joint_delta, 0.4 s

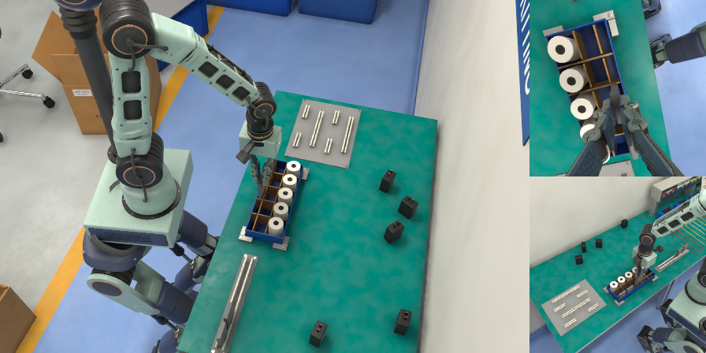R joints -12 2 10 139 -1 38 122, 302 108 919, 1 -1 -100, -99 16 -1, 9. Torso joints 317. Base. Camera 405 -733 2000, -7 61 -79, 99 11 0

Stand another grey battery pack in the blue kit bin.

R495503505496508498504491 B500500500
